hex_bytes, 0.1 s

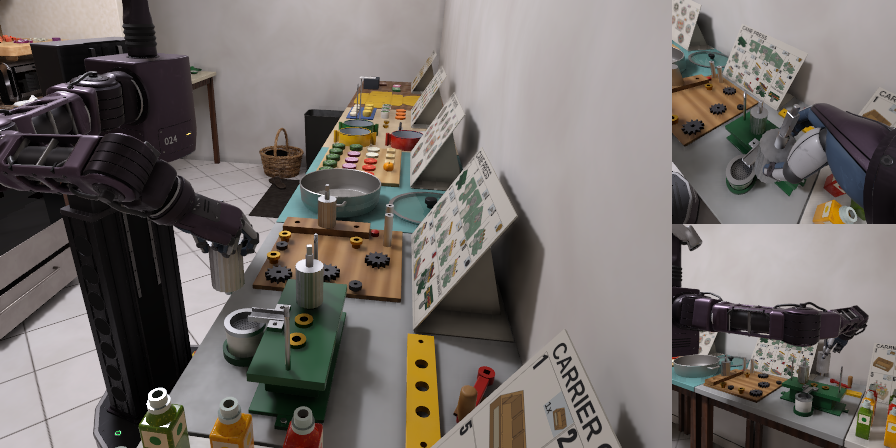R -158 334 613, -5 91 42, 99 0 12, 42, tips 14 12 105, 20 67 105, 6 66 105, -8 36 47, -18 35 43. Base. Camera 1408, 1 43 90, 100 -2 0

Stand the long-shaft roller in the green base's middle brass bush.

800800800800800800A9D800800800800800800800800800800800800800800800800800800
